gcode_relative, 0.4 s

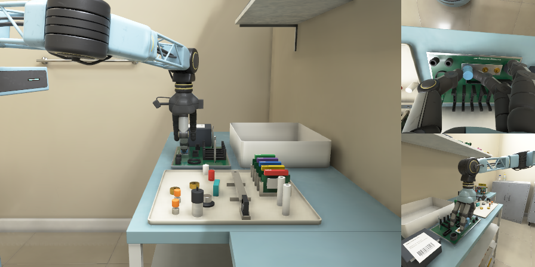R 644 241 62, -1 5 -100, -14 99 5, 18, tips 0 -22 176, 30 95 177, 0 19 178, -30 94 176. Camera 830 -856 321, -12 97 -20, 99 12 0

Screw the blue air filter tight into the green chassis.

G91 G1 X0.0 Y-0.1 Z-1.0 A0.0 B0.0 C21.1 S20.7
M100 (thumb) 0.0 -9.1 2.1
M100 (middle) 0.0 12.1 4.0
